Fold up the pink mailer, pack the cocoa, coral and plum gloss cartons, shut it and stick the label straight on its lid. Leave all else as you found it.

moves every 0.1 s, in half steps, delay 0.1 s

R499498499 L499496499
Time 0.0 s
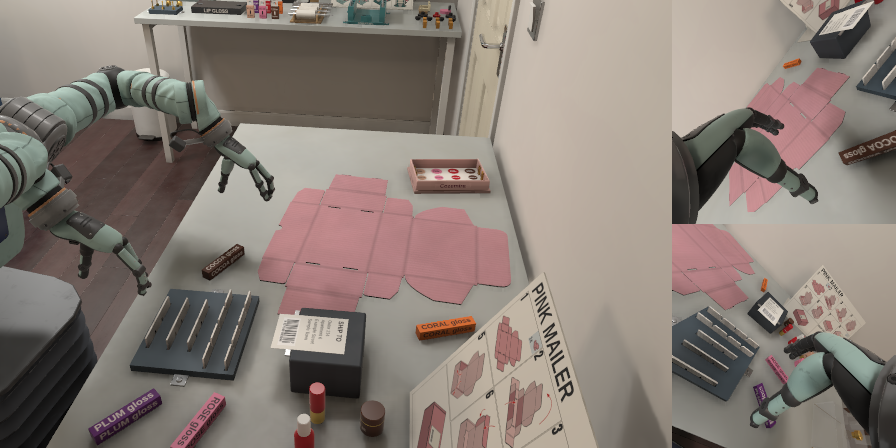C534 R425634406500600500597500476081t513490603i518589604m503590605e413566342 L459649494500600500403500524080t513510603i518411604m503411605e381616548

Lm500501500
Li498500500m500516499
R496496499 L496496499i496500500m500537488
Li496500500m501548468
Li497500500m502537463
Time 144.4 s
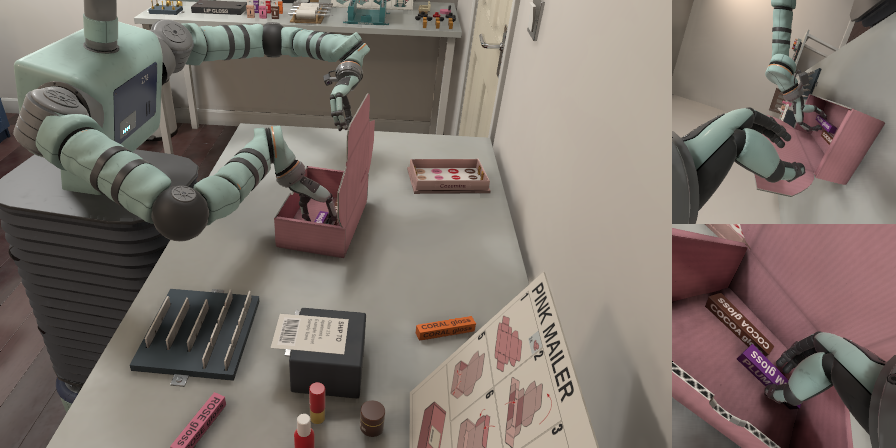C534 R496675506500600500597500475028t512519605i518560605m503560606e440629444 L511640555521587455539535585034t513484605i518437606m504438606e460616642

R490410501t500497500i500503500m500503500
R483406503t500499500i500501500m501500500
R473428476500494500500t500494500i500505500m500506500
R463462433500486500500t500489500i500510500m500510500
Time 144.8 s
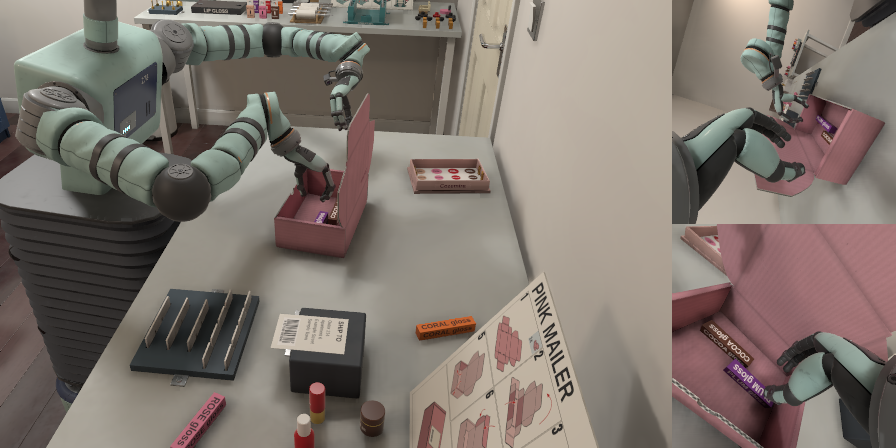C534 R493655506500600500597500476032t513517605i518562605m504561605e443619443 L511640555521587455539535585034t513484605i518437606m504438606e460616642

R459482409500482500500t500484500i500515500m500515500
R456486403500480500500t500482500i500518500m500517500
R454484405499480501500t500482499i500517499m500518500
R457484408499480501500t500487498i500512498m500514499
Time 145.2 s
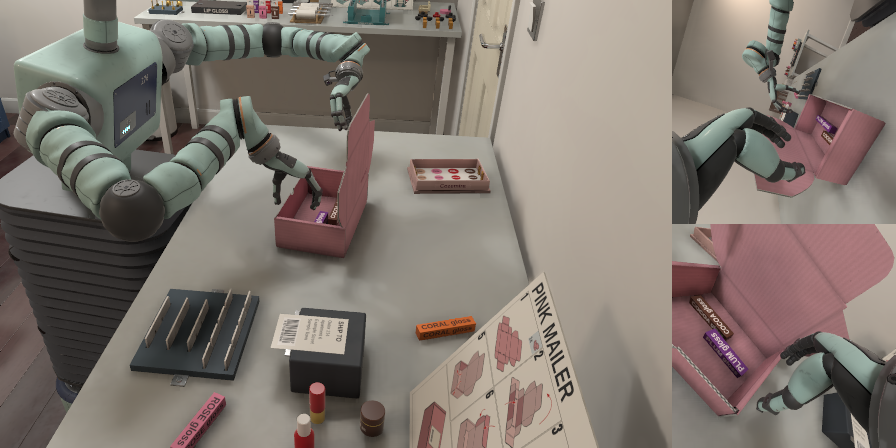C534 R484651487501600500599499490067t513500605i518580606m503578606e429616425 L511640555521587455539535585034t513484605i518437606m504438606e460616642

R457486408499480501500i500507498
R459486409499480501500t500497499i500503499
R471488436500486500500m500501500
R486492474
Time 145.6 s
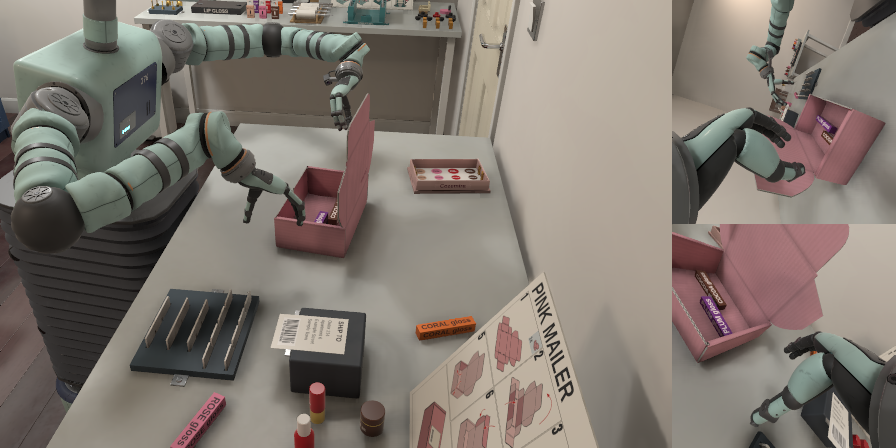C534 R476648467501600499600499505081t512490603i518589604m503589605e406610410 L511640555521587455539535585034t513484605i518437606m504438606e460616642

hold
hold
hold
R497498500
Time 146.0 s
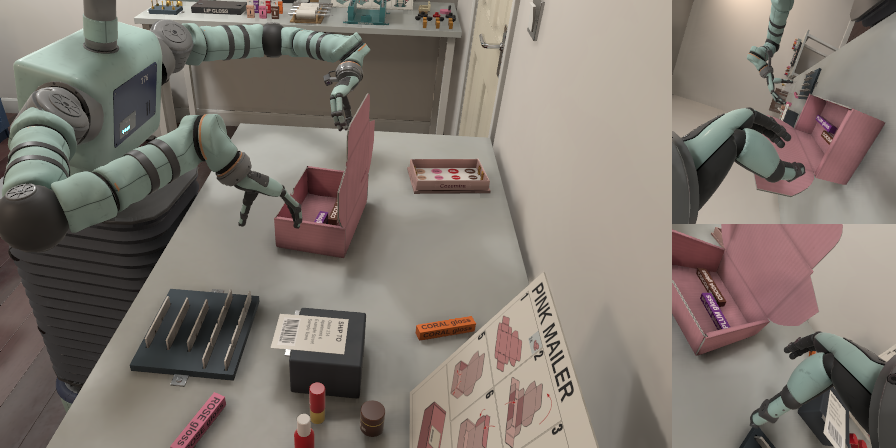C534 R475648466501600500600499506081t512489603i518589604m503590605e401609408 L511640555521587455539535585034t513484605i518437606m504438606e460616642

hold
R497500500
hold
R499498501
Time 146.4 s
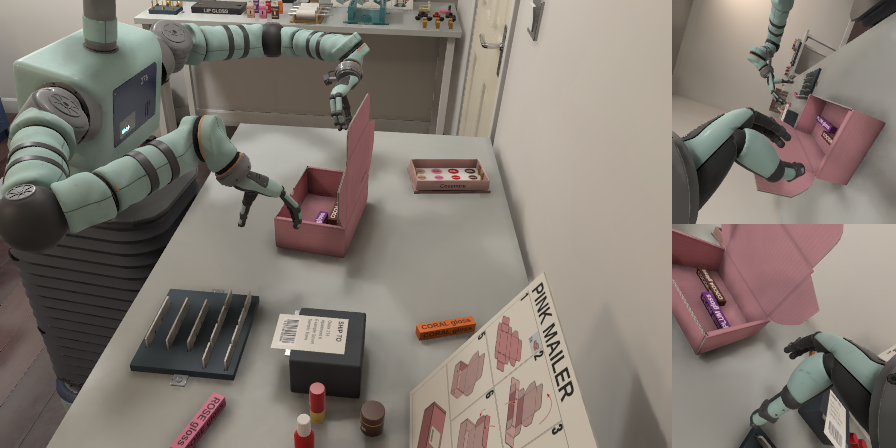C534 R475648466500600500600500506081t512489603i518589604m503590605e401609408 L511640555521587455539534585034t513484605i518437606m504438606e460616642

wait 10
Rt500498499i500503499m500501500
Rt500491496i500510495m500507497
Rt499485492i500517490m500514492
Rt498483489i500516489m500518488
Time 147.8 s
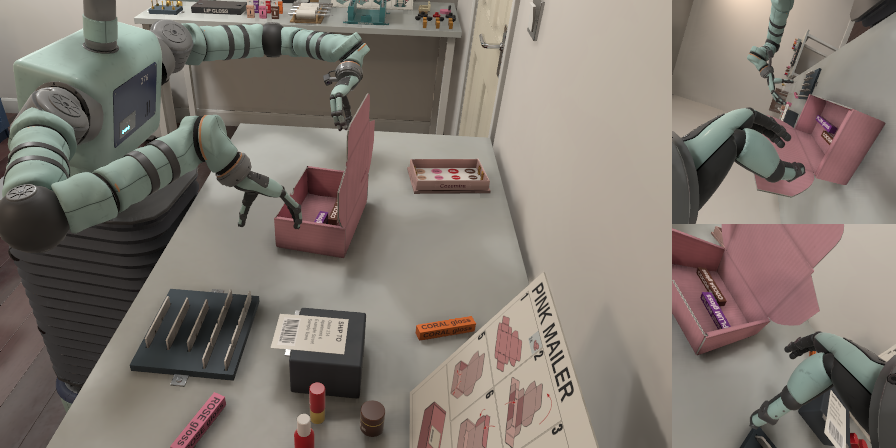C534 R475648466500600500600500506081t512489603i518591603m503590605e402609408 L511640555521587455539534585034t513484605i518437606m504438606e460616642

Rt500487489i500512490m500512490
Rt501493493m500509492
Rt501497496
Rt501499498m500503498
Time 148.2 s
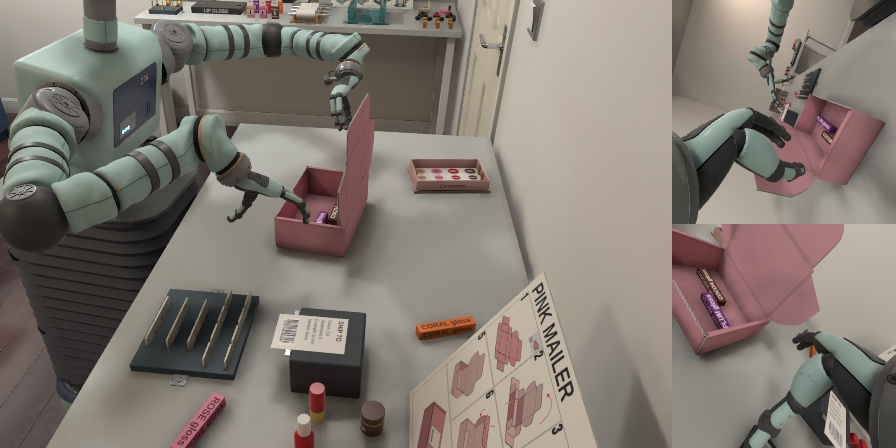C534 R475648466500600500600500506081t512470591i518609591m503608593e402609408 L511640555521587455539534585034t513484605i518437606m504438606e460616642

R497496494
R496496456500504500500
R495498412501510501500
R496498390500512500500
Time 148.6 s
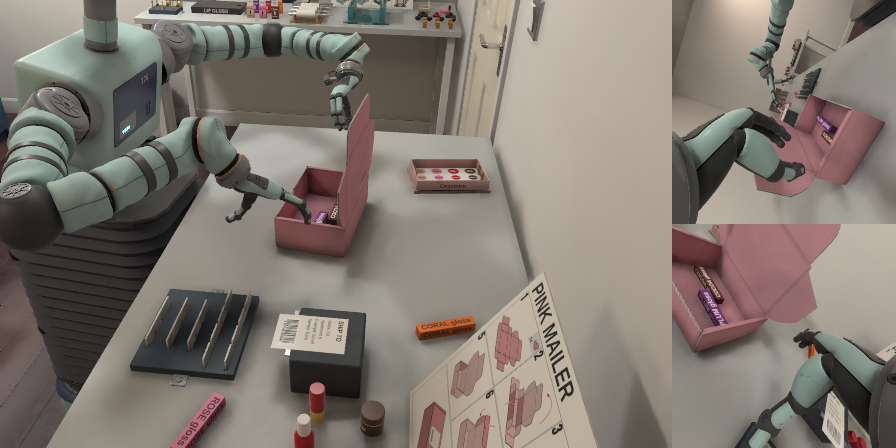C534 R475648462500600500600500504081t513469589i518610590m503611591e398608407 L511640555521587455539535585034t513484605i518437606m504438606e460616642

R496498387499512499500
R497496388500512500500
R497496388500512500500
R497498388499514501500
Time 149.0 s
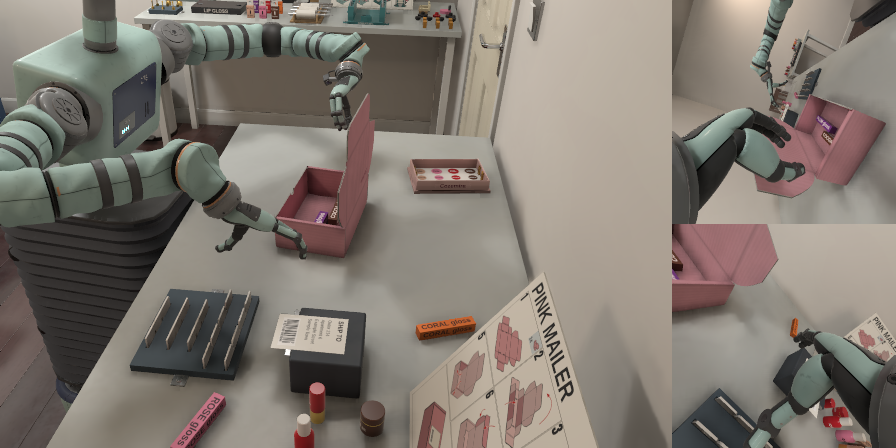C534 R474648437500600500600500495081t513469589i518610590m503611591e384599405 L510640555521587455539534585034t513484605i518437606m504438606e460616642

R497498388497514500500
R496496390499512499500
R496496390499512499500
R497498388499512499500
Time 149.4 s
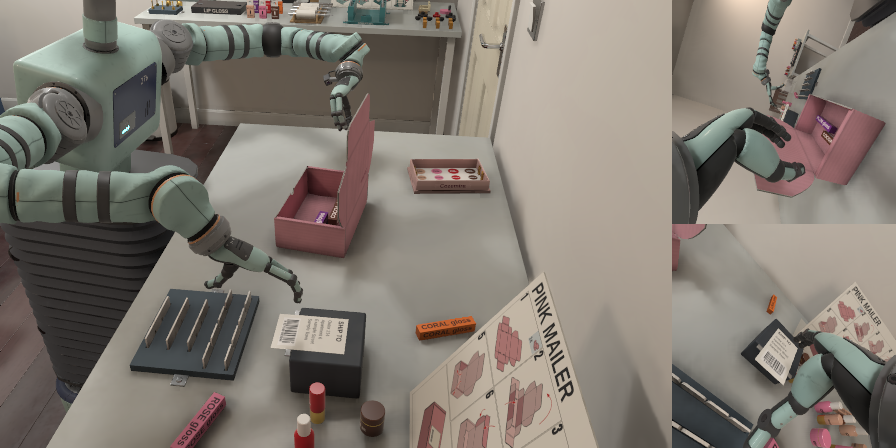C534 R474648412500600500599500486081t513469589i518610590m503611591e378594406 L511640555521587455539534585034t513484605i518437606m504438606e460616642

R497498388499514501500
R496498390499514501500
R497498397499512499500
R497498433499508499500
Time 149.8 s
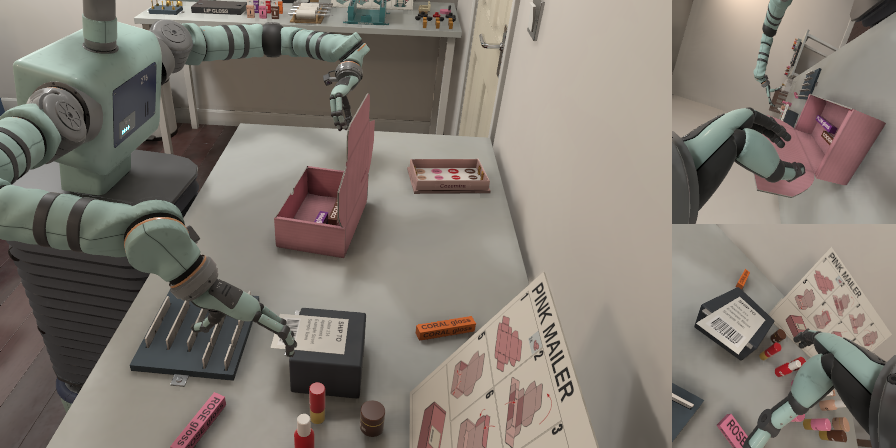C534 R474648386500600501597500476081t513469589i518610590m503611591e379597405 L511640555521587455539534585034t513484605i518437606m504438606e460616642

hold
R499496501
hold
R499496504
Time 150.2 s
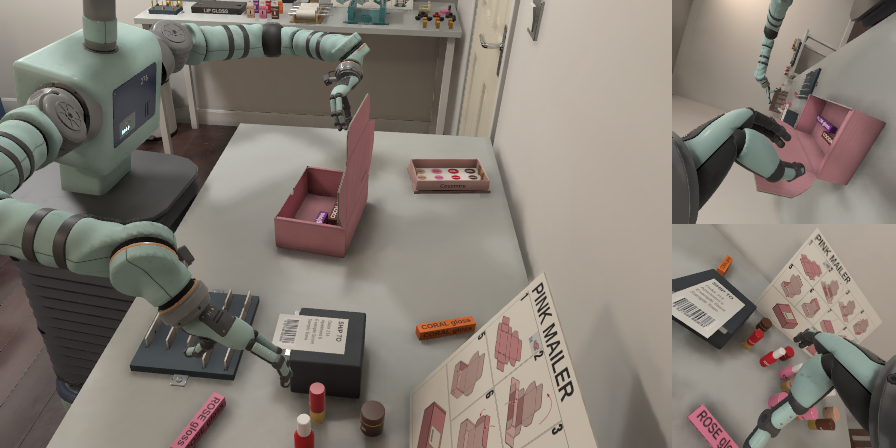C534 R473648377500600500596500473081t513469589i518610590m503611591e380599405 L511640555521587456539534585034t513484605i518437606m504438606e460616642

B499497507
B498492520
B496487534
B495482546
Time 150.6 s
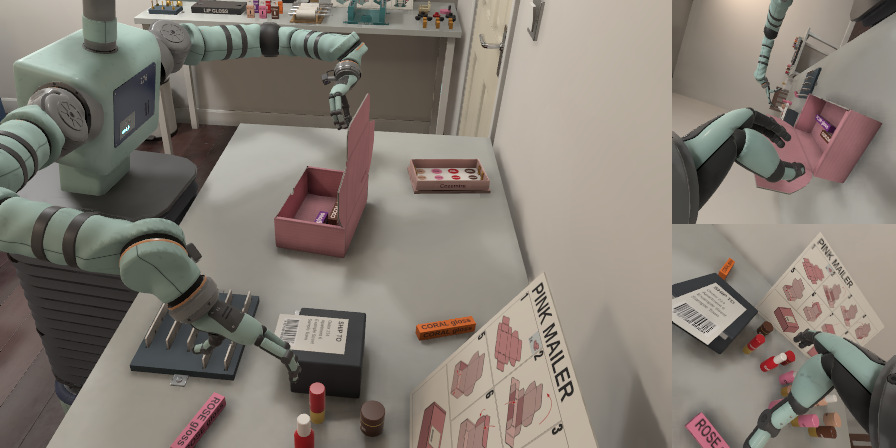C534 R477648380500600500597500475081t513469589i518610590m503611591e383599404 L510640558522587456536535586034t513484605i518437606m504438606e456616643

B494477556
B494474565
B493472570
B493471571
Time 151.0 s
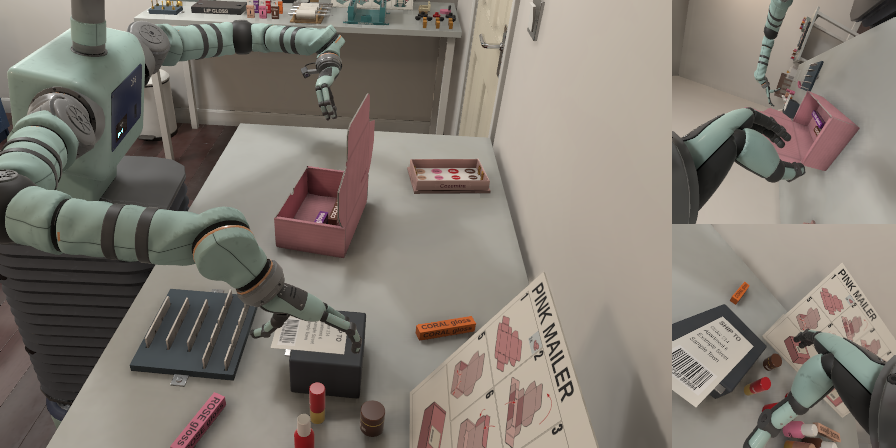C534 R499648391500600500600500492081t513469589i518610590m503611591e402599400 L501640572529587460522534591034t513484605i518437606m504438606e434616648

B493472569
B494475565
B494478557
B495482546
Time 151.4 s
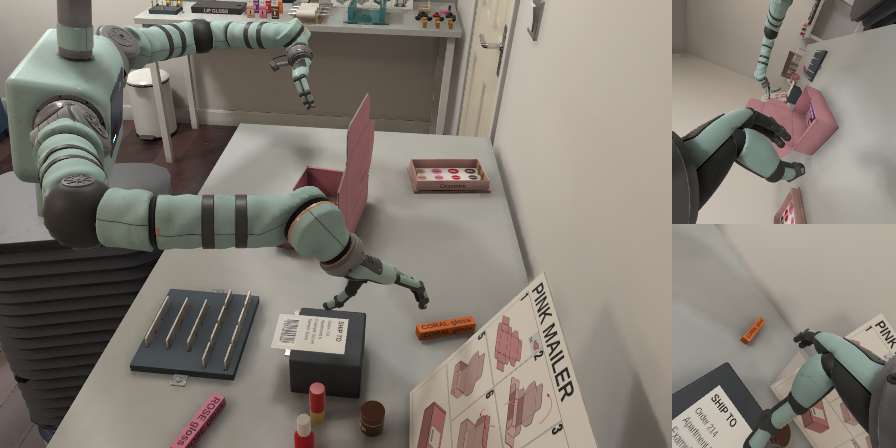C534 R521649408500600500599500511081t513469589i518610590m503611591e427599399 L488640586536587467504534594034t513484605i518437606m504438606e405616648

B497487534
B498492520
hold
hold
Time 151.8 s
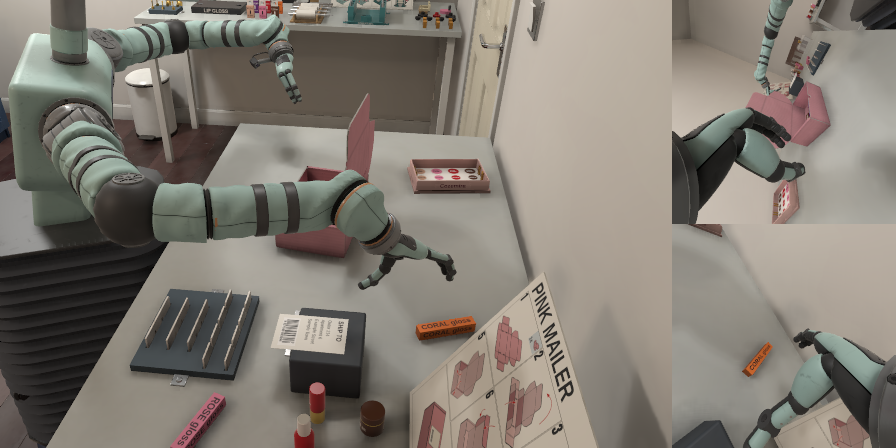C534 R534649423500600500597500524081t513469589i518610590m503611591e440599400 L478640595540587472491534594034t513484605i518437606m504438606e391616646

hold
hold
hold
R539512512
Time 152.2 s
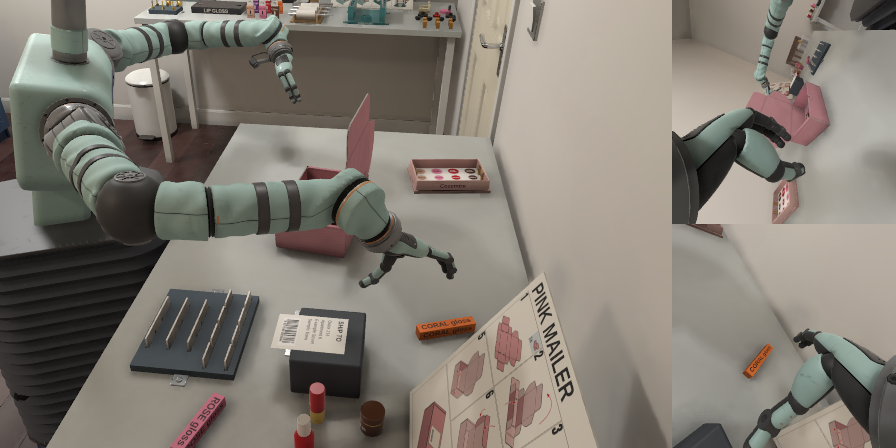C534 R534648423500600500597500524081t513469589i518610590m503611591e440599400 L478640595540587472491534593034t513484605i518437606m504438606e391616646

R580526525
R590538532500502500500
R579544529
R548554520
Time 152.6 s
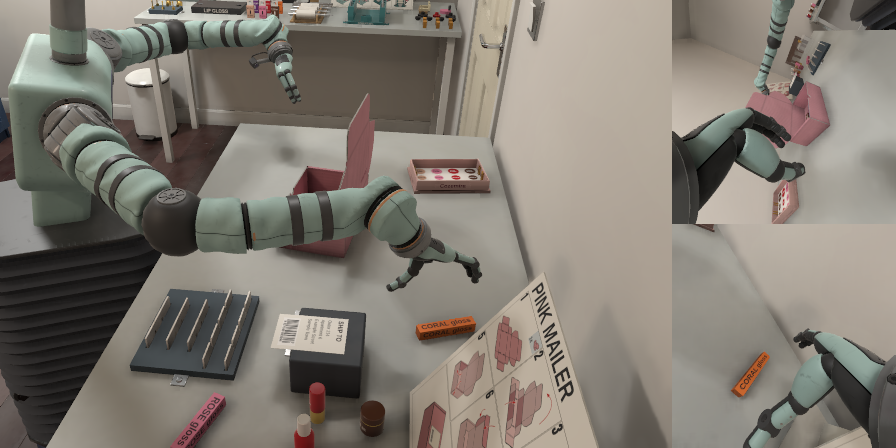C534 R548654427500600501597500524081t513469589i518610590m503611591e453611410 L479640595540587472491534594034t513484605i518437606m504438606e391616646

R520560512
R504540501
hold
hold
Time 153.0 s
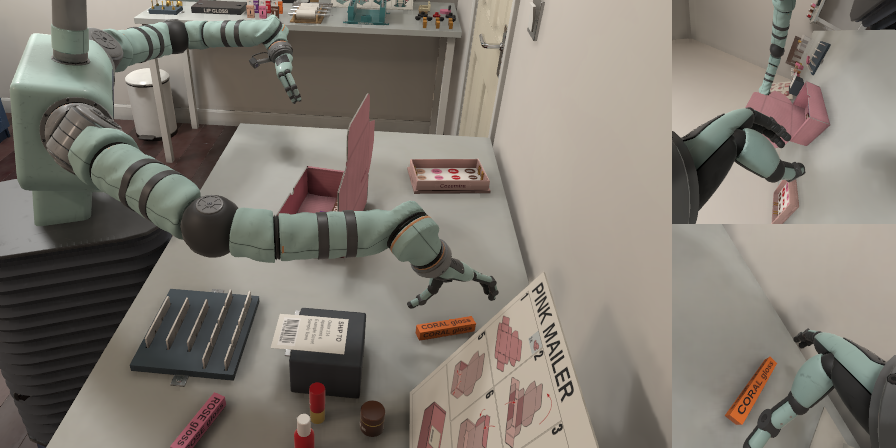C534 R555665430500600501597500523081t513469589i518610590m503611591e460619419 L478640595540587472491534594034t513484605i518437606m504438606e391616646

hold
hold
hold
R497494503
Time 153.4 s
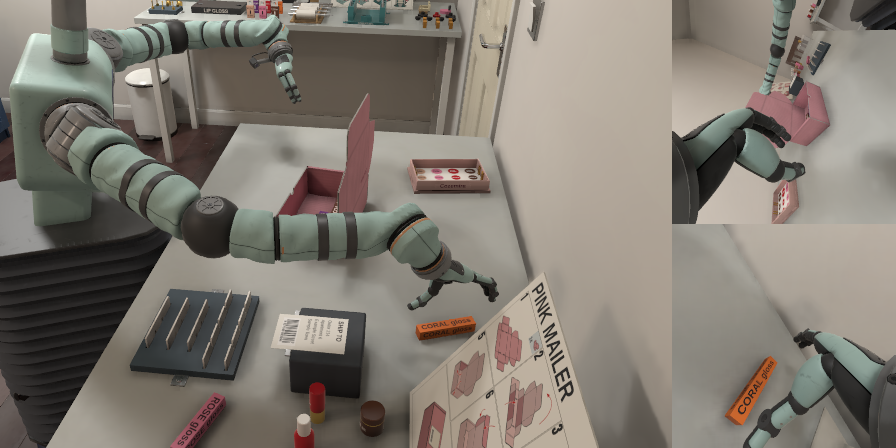C534 R555666430500600500597500523081t513469589i518610590m503611591e460619419 L478640595540587472491534593034t513484605i518437606m504438606e391616646

R496492504
hold
hold
hold
R497524500
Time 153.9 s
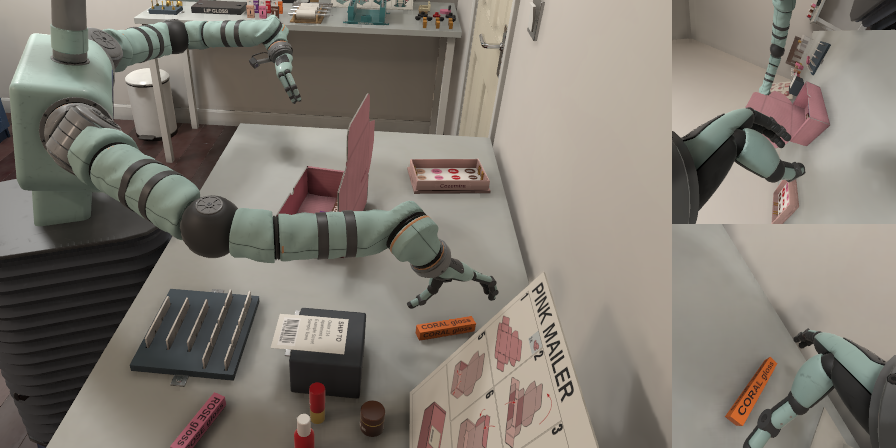C534 R555665430500600500597500523081t513469589i518610590m503611591e459619419 L478640595540587472491534593034t513484605i518437606m504438606e391616646

R496550501
R497550500
R497540500
R496528501
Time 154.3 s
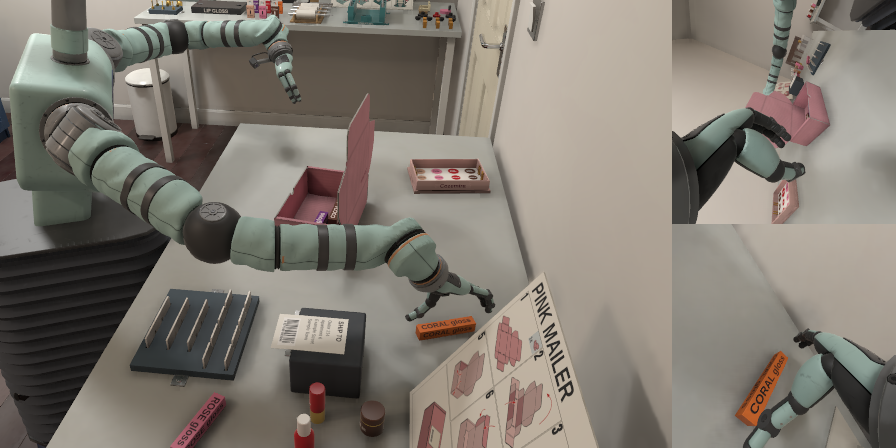C534 R555673430500600500597500523081t513469589i518610590m503611591e460623420 L478640595540587472491534593034t513484605i518437606m504438606e391616646

R496518501
hold
hold
Rt500502503i500498502m500497502
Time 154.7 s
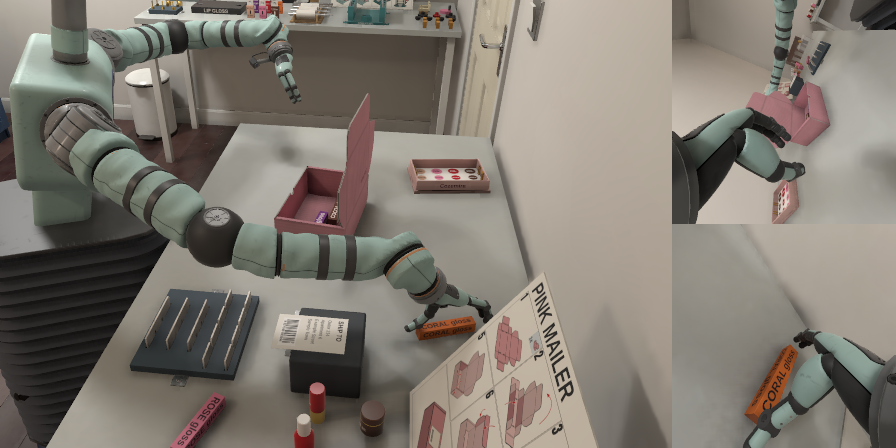C534 R555679430500600500597500523081t513469589i518610590m503611591e460625421 L478640595540587472491534593034t513484605i518437606m504438606e391616646

Rt500505505i500495504m500495504
hold
Ri500495504m500496504
Ri500496504m500496504
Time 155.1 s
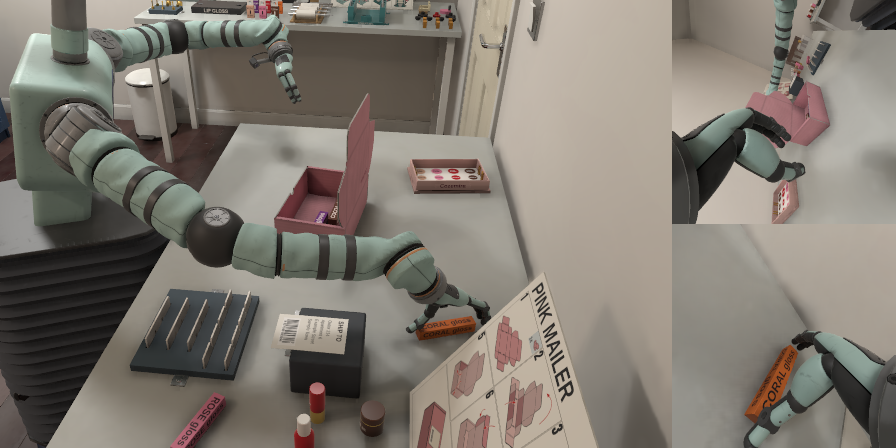C534 R555679430500600500597500523081t513473593i518606593m503607594e460625422 L478640595540587472491534593034t513484605i518437606m504438606e391616646

Rt500501501i500496503m500495504
Rt500502502i500495504m500494504
Rt500503502i500494504m500494504
Rt500503502i500494503m500495503
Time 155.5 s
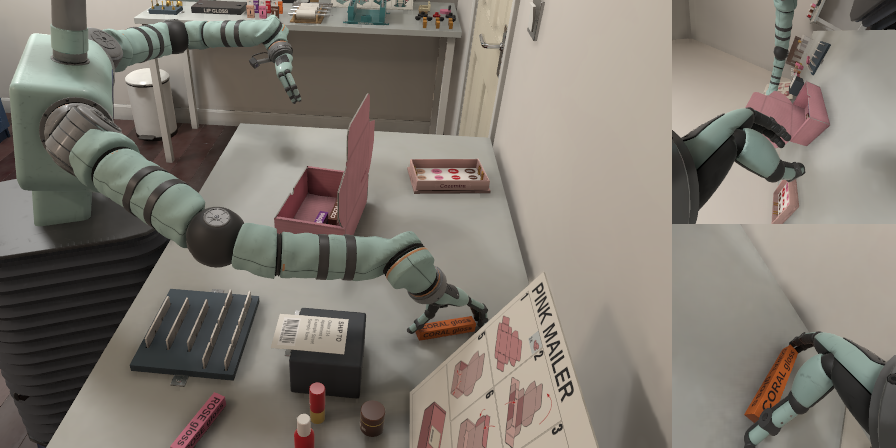C534 R555679430500600500597500523081t513475595i518600598m503600599e460625421 L478640595540587472491534593034t513484605i518437606m504438606e391616646

Rt500503502i500493504m500495503
R496498501t499504502i500496502m500495503
Rt500499499i500501500m500495503
Rm500497501
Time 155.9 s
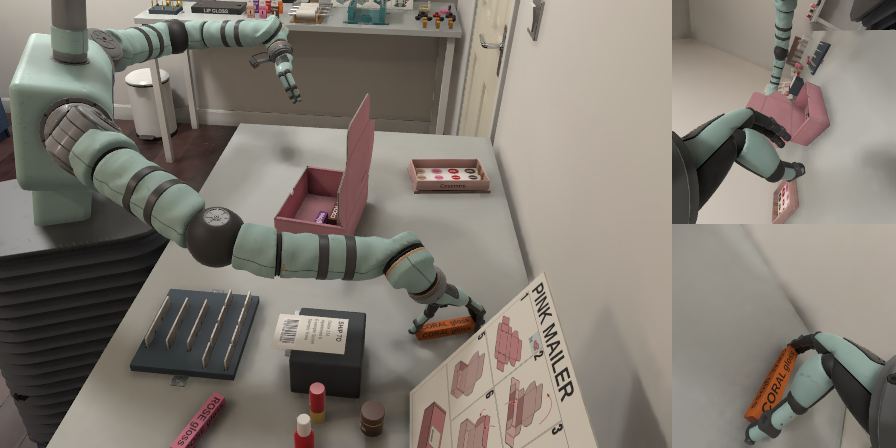C534 R555679430500600500597500523081t513478597i518596600m503595603e460625421 L478640595540587472491534593034t513484605i518437606m504438606e391616646

Rt500503502i500495502m500499500
Rt499508504i500493503m500499500
R497496500m500499500
Ri500495502m500498500
Rt500504502m500497500
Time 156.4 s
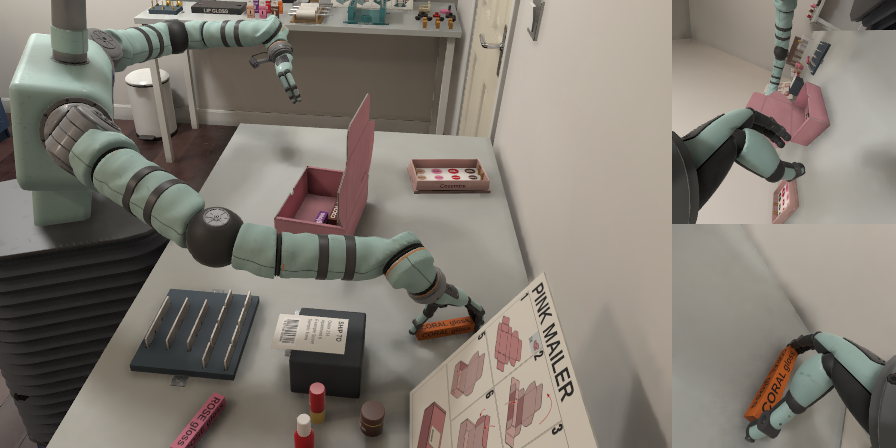C534 R555679430500600500597500523081t513480598i518596601m503595603e460625421 L478640595540587472491534593034t513484605i518437606m504438606e391616646

hold
R497492500i500494502
R497468500
R496438501
R496408501
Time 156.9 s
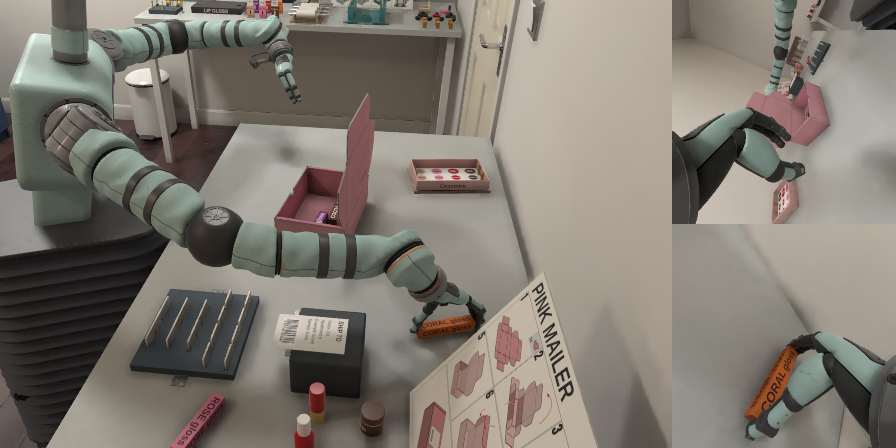C534 R555677430500600500597500523081t513480598i518595601m503594602e460624421 L478640595540587472491534593034t513484605i518437606m504438606e391616646

R491386503500498500500e502446487
R466390511500492500500e481442466
R435412522500486500500
R406450530500480500500
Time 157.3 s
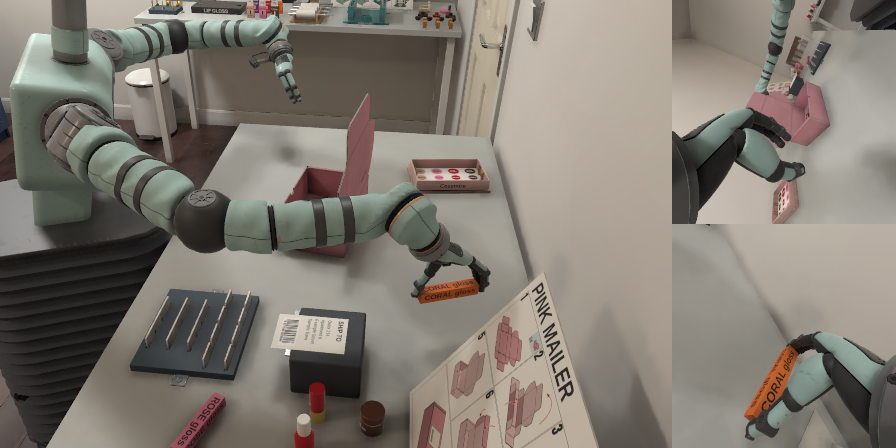C534 R552655431500600500597500526081t513480598i518595601m503595602e457613415 L478640595540587472491534593034t513484605i518437606m504438606e391616646

R389484535501476501500
R381500541501474501500
R381502544501472501500
R382502542503472503500
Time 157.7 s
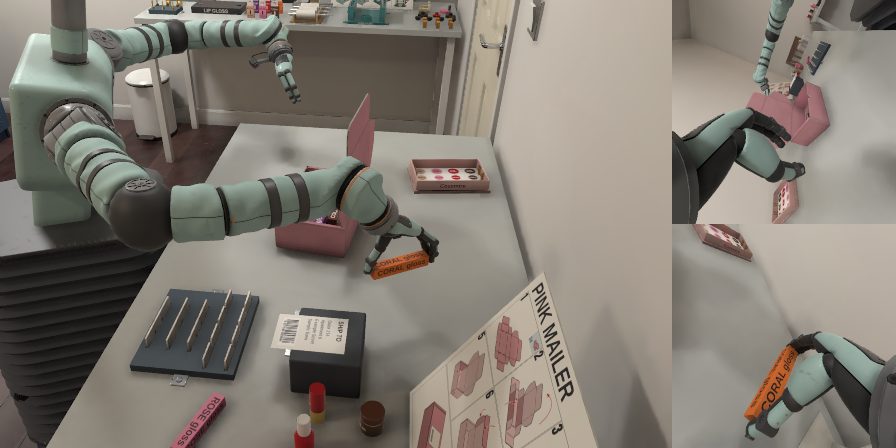C534 R533649438501600499592499539081t513480598i518595601m503595602e441601401 L478640595540587472491534593034t513484605i518437606m504438606e391616646

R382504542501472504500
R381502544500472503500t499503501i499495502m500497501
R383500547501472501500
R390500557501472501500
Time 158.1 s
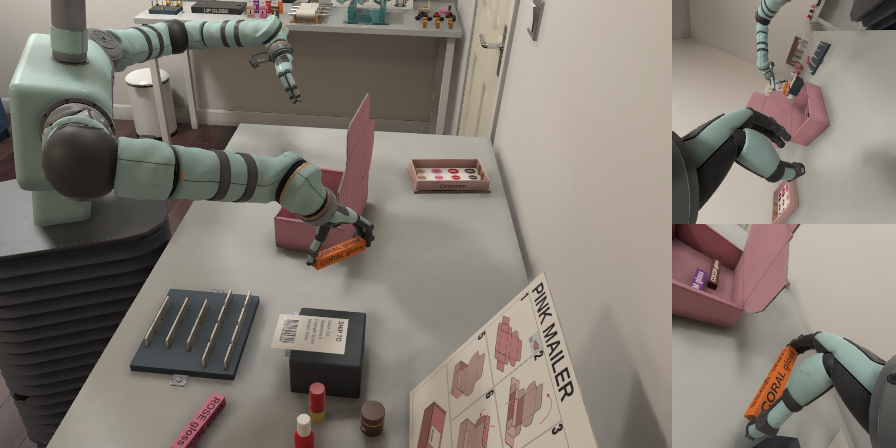C534 R504651448501600499580500560081t513480598i518595601m503595602e427579400 L478640595540587472491534593034t513484605i518437606m504438606e391616646

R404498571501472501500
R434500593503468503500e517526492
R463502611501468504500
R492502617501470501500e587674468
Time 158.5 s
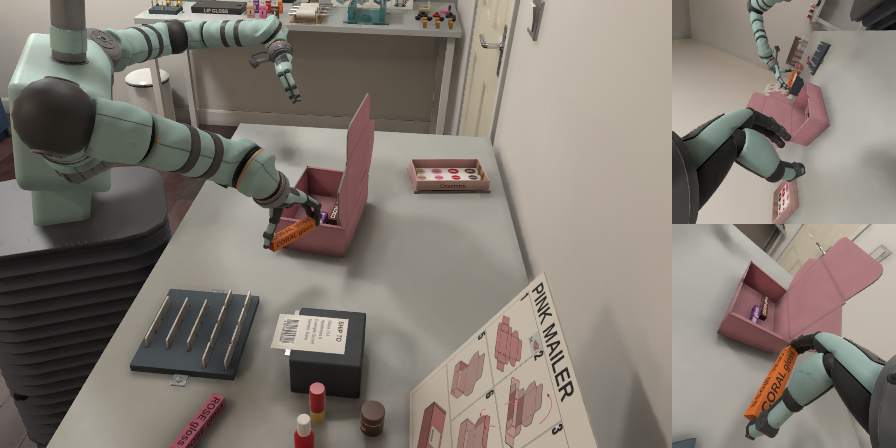C534 R484651464500600499565500576081t513480598i518595600m503595603e423572402 L478640595540587472491534593034t513484605i518437606m504438606e391616646

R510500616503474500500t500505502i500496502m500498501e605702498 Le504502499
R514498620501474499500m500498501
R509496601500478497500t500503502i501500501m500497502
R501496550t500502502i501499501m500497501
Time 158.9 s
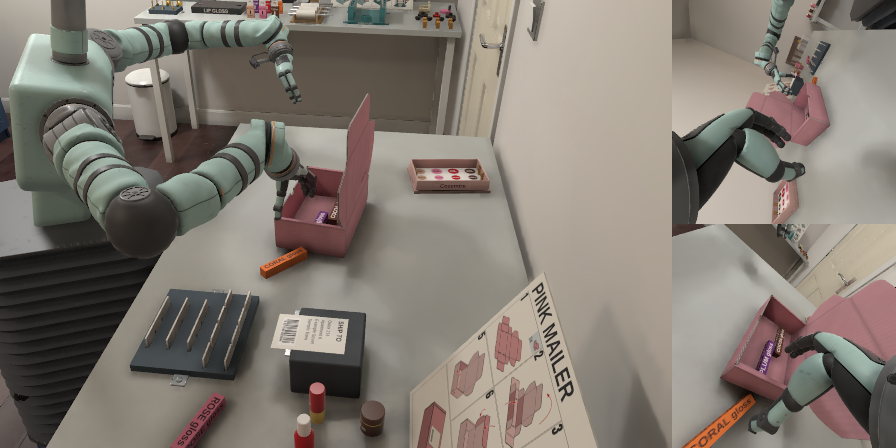C534 R485652490499600500548500588081t513486601i517589603m503591604e445608403 L479640595540587472491534594034t513484605i518437606m504438606e391616646

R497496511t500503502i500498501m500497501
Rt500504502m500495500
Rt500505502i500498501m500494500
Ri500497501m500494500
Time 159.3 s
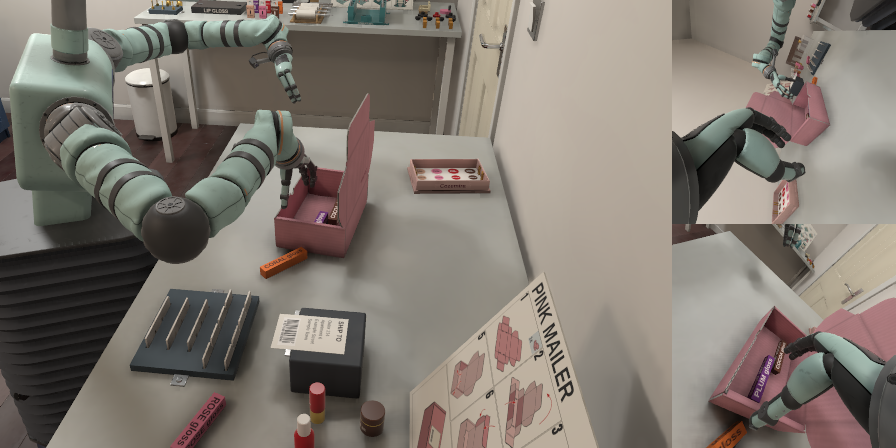C534 R486651497500600500544500590081t513488603i518588604m503587605e450613407 L478640595540587472491534593034t513484605i518437606m504438606e391616646

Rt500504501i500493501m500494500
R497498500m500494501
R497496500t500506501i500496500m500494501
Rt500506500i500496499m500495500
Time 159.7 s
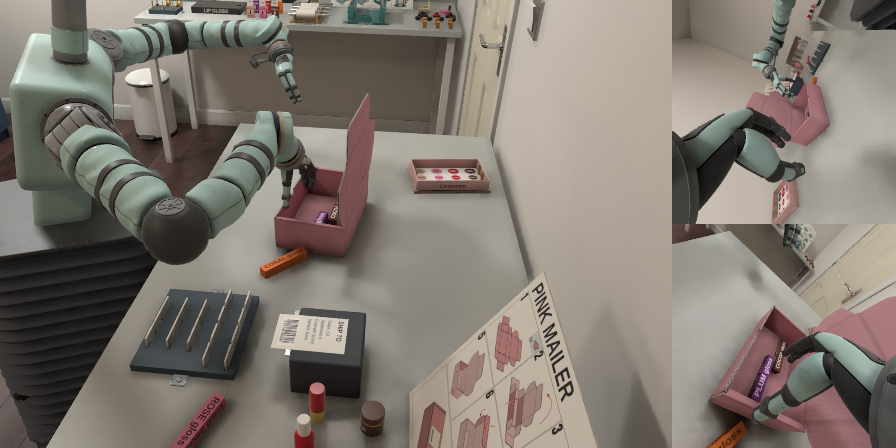C534 R486652497500600500544500590075t513493604i518581606m503580605e450613407 L478640595540587472491534593034t513484605i518437606m504438606e391616646

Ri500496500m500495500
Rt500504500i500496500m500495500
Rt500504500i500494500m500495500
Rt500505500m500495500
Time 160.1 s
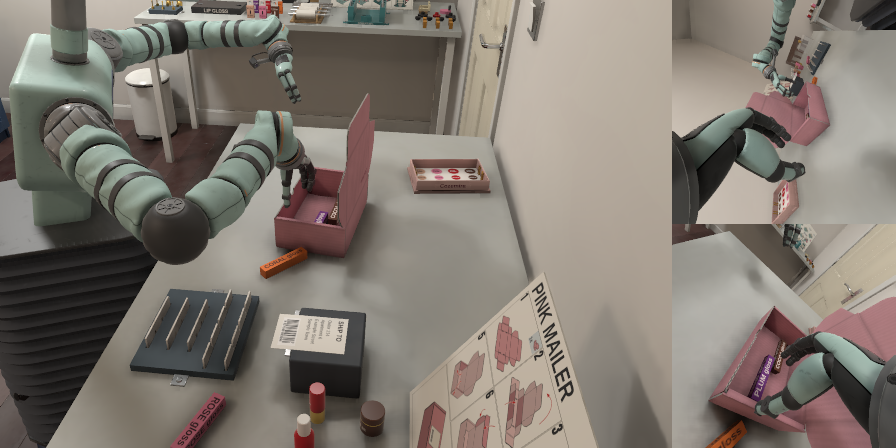C534 R486651497500600500544500590063t513499605i518577605m504573606e450613407 L478640595540587472491534593034t513484605i518437606m504438606e391616646

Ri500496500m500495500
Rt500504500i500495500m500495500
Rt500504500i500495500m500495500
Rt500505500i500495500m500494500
